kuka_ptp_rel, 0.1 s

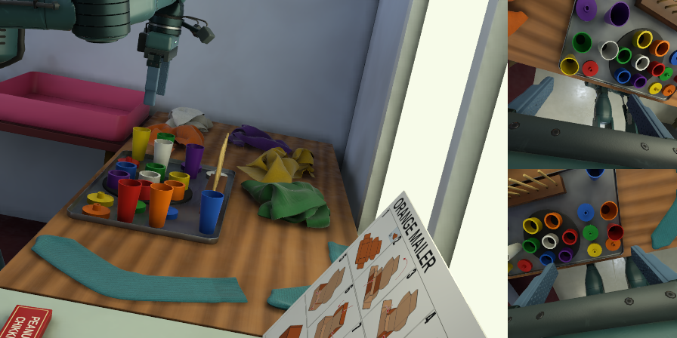R joints 98 5 -83 88 -82 98 -97, 413 54 1033, 0 0 -100, 0 -100 0, 110. L joints 50 86 -38 113 101 -99 35, 357 394 1007, 0 -16 -99, 13 -98 16, 110. Torso joints 378. Base. Camera 610 -1281 1292, 2 96 -27, 98 3 18

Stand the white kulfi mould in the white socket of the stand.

R: PTP_REL {A1 0.15, A2 -0.05, A3 0.11, A4 -0.14, A5 0.14, A6 0.15, A7 -0.05}
L: PTP_REL {A1 6.13, A2 -2.17, A3 -6.20, A4 -0.57, A5 -1.03, A6 -0.58, A7 0.69}
SET_torso({t1 -1.7})
